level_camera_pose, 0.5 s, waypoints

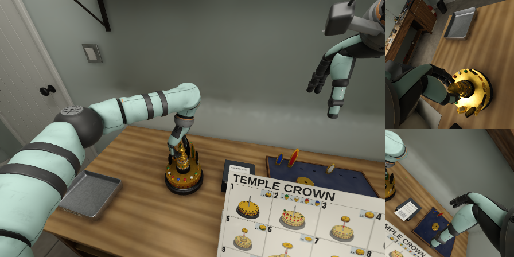R 227 136 270, 0 100 0, 26 0 97, 81, tips 13 -10 103, 18 89 104, 3 90 105. L -51 420 449, 23 94 25, 65 -34 68, 25, tips 13 -22 105, 20 -60 105, 5 -59 106. Base. Head 15 31. Camera 598, -1 59 81, 100 2 0
R557534317500600500526500597081t500500500i500500500m500500500 L487605362523594525565466568025t500500500i500500500m500500500 B500500500 E500500

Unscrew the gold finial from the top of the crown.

R557534318 L487605362508594533522466591005t504472489i498516496m499516494
